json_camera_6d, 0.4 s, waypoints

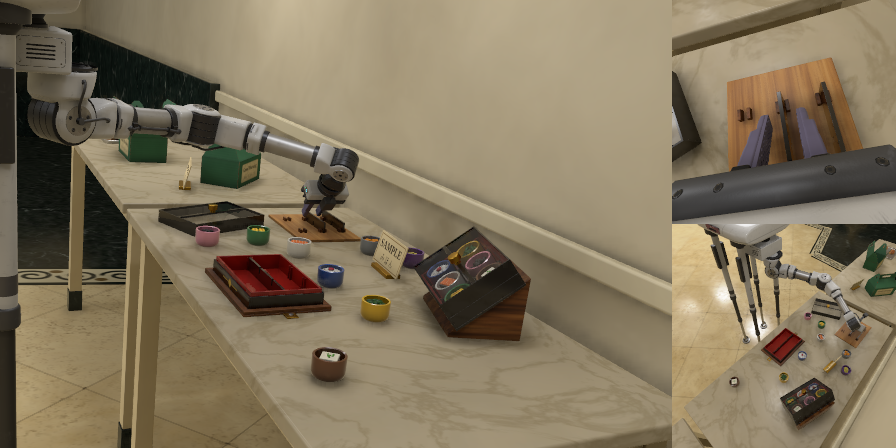R -64 -35 2078, -37 49 79, 90 -1 43, 30. Base. Camera 543, 11 -96 -25
{"arm": {"position": [-0.064, -0.035, 2.078], "rotation": [-0.221, -0.873, 0.435, 0.902, -0.013, 0.432], "gripper": 0.030}, "base": [0.000, 0.000, 0.000]}

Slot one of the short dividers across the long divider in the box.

{"arm": {"position": [-0.065, -0.026, 2.081], "rotation": [-0.221, -0.873, 0.436, 0.902, -0.013, 0.431], "gripper": 0.030}, "base": [0.000, 0.000, 0.000]}
